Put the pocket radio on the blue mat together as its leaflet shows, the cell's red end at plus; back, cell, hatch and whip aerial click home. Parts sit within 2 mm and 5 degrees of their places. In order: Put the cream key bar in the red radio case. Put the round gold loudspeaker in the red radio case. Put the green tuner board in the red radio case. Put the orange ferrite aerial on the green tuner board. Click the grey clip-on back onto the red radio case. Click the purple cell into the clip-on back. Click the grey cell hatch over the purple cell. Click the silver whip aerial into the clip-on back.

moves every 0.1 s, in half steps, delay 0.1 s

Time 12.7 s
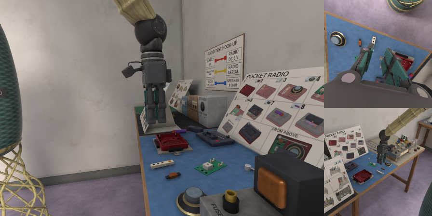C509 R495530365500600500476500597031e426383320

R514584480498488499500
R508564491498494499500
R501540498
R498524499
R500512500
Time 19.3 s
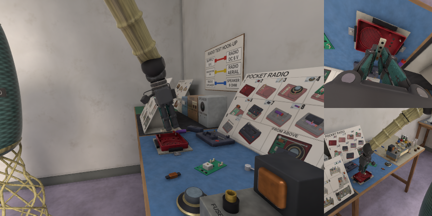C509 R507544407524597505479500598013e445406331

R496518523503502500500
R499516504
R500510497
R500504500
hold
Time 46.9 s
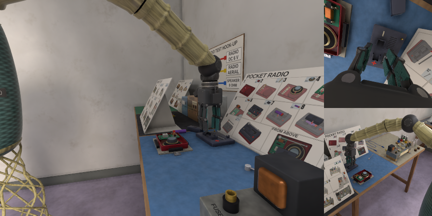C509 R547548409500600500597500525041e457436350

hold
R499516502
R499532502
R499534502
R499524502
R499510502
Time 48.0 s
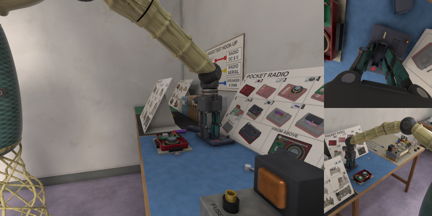C509 R547555409500600500597500525025e458441351

R500500500
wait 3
R500492500
R497482500
R481468497
R461458493500502500500e483438480
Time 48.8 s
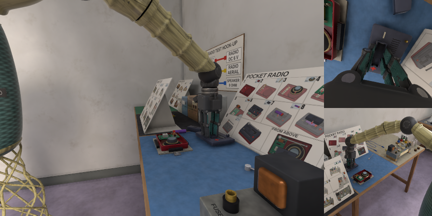C509 R546553409500600500597500525024e458439351

R430456490500504500500e472414474
R402462485500504500500e461398475
R388470483499504502500e454398479
R387476482499506502500e455410485
R394486483500506503500
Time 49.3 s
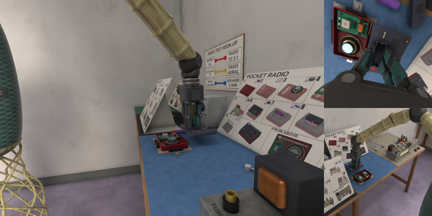C509 R526543406501600500598499522024e449415346

R405494485500504503500
R427500487
R451506492499502502500
R474512496
R493514499
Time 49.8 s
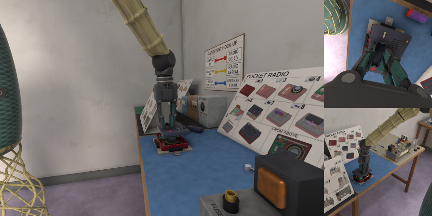C509 R503542403501600500598499518024e439400346

R500512500
hold
hold
hold
hold
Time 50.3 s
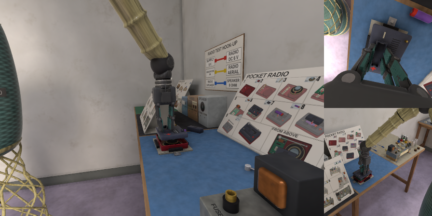C509 R502544403501600499598500518024e440401347

R498512499502502501500e509512492
R497524500
R498524499502500501500
R500518500
R500514500
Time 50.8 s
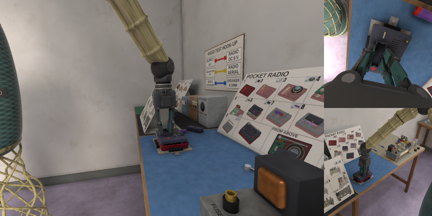C509 R502548402500600500598500517024e441403346

R499512502501500498500
R500518500
R500522500
R500522500
hold
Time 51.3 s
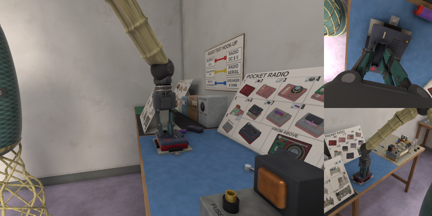C509 R502549402500600500598500517024e442404347

hold
R499512502
R499502502502500501511
hold
hold
R500500500
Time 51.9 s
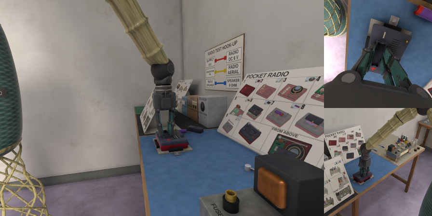C509 R502549402500600500598500517024e442404347

hold
hold
hold
hold
R499484502
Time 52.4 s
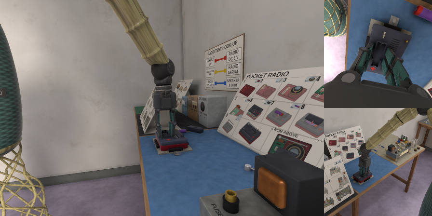C509 R502549402500600501598500517036e442404346

R500470503498498499500e491484489
R505466510500486494500e492484491
R512472523502470491500
R520480541500452487500
R527488552497438482500
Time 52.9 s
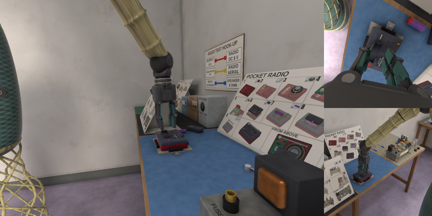C509 R504542406504600502594495533036e440401344

R530494557495430478500e502512523
R530498557493428478500e505516522
R529502559491430477500e504518529
R530504557488430477500e501516535
R529508559484430476500e513528524
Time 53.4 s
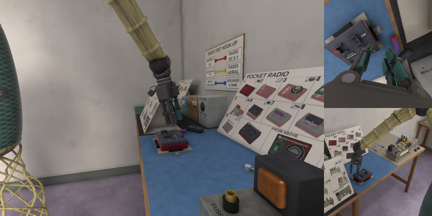C509 R512541422523597504551485585036e441405351

R527512557482432474500e525540505
R528518550483438477500e532550493
R525518545484446479500e529550496
R518520534487460484500e523542498
R509522523491474489500e521538497
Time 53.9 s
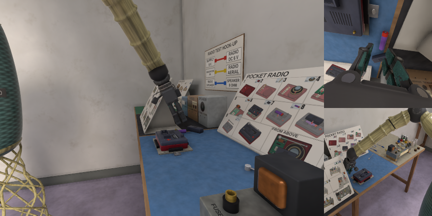C509 R520545436539592506493497600036e448416352

R507520511495488493500e514526499
R503518503
R500510500
R497504500
hold
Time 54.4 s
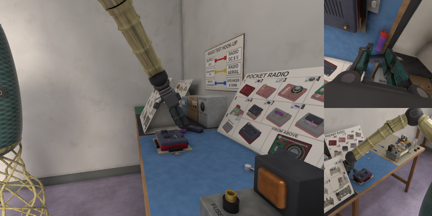C509 R521549438542591506485500599036e451422353

hold
hold
R500516500e512520489
R500530500e521538481
R500534500e518534489
R499526502
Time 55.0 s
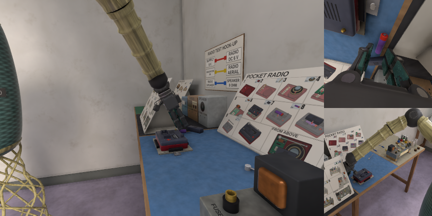C509 R521553438542591506485500599036e453427351

R499514502
hold
hold
R500498500500500500464
R497498500
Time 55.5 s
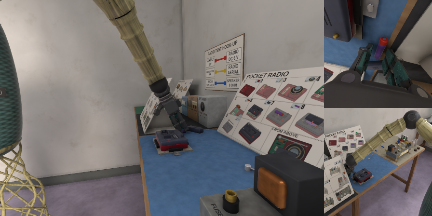C509 R521557438542591506485500599036e454429351

hold
R500502500
hold
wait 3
R500494500
R500484500
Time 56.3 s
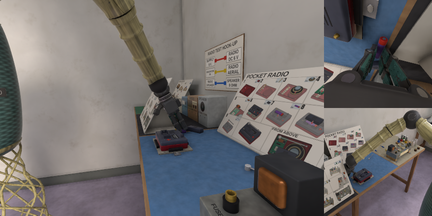C509 R521556438542591506485500599016e454429351

R497464492499490502500
R492450482496478505500e501478446
R483446467495458509500e510486408
R475452452494438513500e515498378
R472460447495430512500e516514367
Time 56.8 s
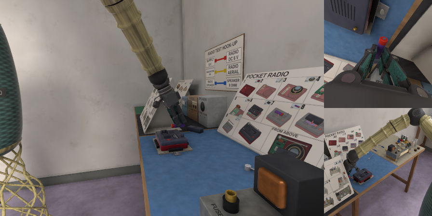C509 R518547434537592511468502595016e454424340

R472470447497428510500e516534367
R472478447499426507500e514548370
R470484446502426507500e510558374
R469486444505426504500e506568379
R470490443509422502500e501578382
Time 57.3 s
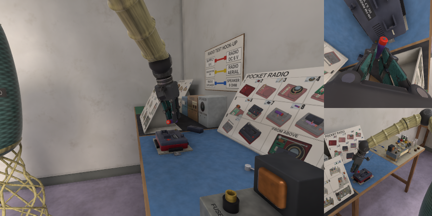C509 R510539420517595527415500553016e458433305

R472496447513426500500e496580394
R472502450514432499500e494580411
R478510461513448498500e493568431
R485516474510464498500e495554456
R492520488504480498500e498532480
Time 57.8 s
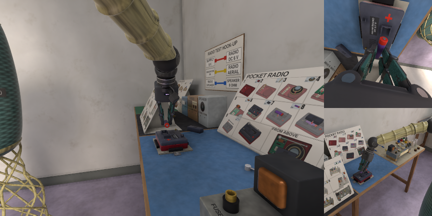C509 R503538406496591541400499491016e456452279

R498516496e503520497
R500510500e501510498
R500506500e500500500
hold
hold
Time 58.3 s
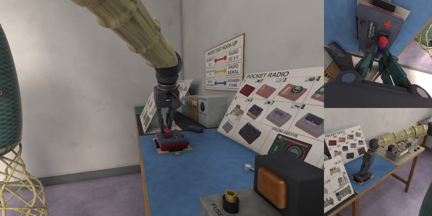C509 R502542404493590542402500483016e456457276

hold
R499510502
R499518502
R499520502
R500516500
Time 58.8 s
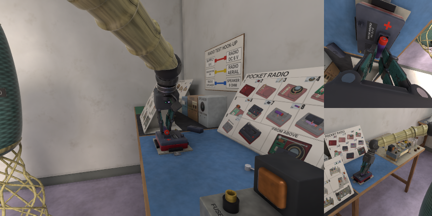C509 R501544405493590542402500483016e456458277

R498516499
R500518500
R500514500
hold
hold
R500504500
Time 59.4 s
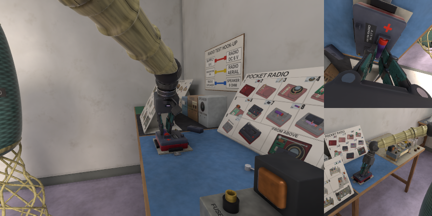C509 R501547405493590542402500483016e457459277

R500502500500500500510
R500500500500500500508
hold
hold
hold
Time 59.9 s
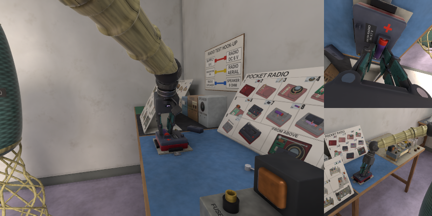C509 R501547405493590542402500483024e457459277

hold
R500480500e497498492
R502462501500500500504
R514466515495494496500
R531480534490488494507
R553492555485480490500
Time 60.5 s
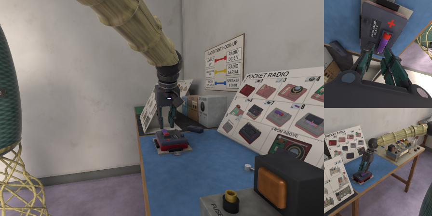C509 R504540407493591540402502480032e457456278

R568500568480474486506e530498615
R572506572476472485500e529504635
R575510572475470486504e523508643
R577514573476470488500e515512649
R574518574476470488500e508524654
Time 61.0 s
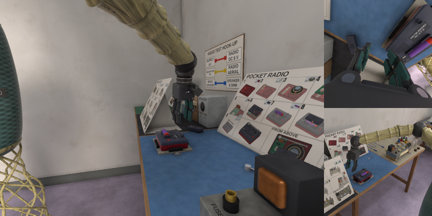C509 R523541425495598519411505454046e464456310

R568522568478472489500
R560524559481476492500
R545526543485482493500
R529526528490488494500
R514522512
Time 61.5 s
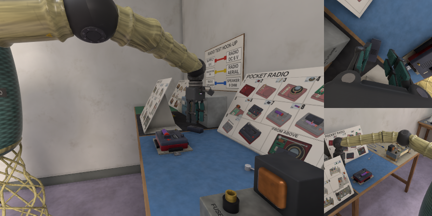C509 R539547440498600502424500435046e464465348

R503516503
R500510500498500499500
R500506500
hold
hold
